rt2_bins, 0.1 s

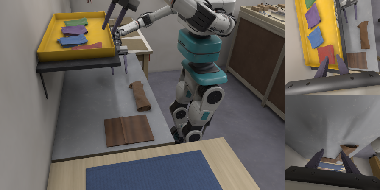R 510 -68 85, 3 71 -70, -100 2 -2, 73. L 580 210 451, 45 -14 -88, -89 1 -46, 33. Base. Camera 657 1172 756, -19 -80 -56, -97 22 1

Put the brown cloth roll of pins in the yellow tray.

0 123 129 128 125 127 128 110 114 127 131 128 131 128 173 128 128 128
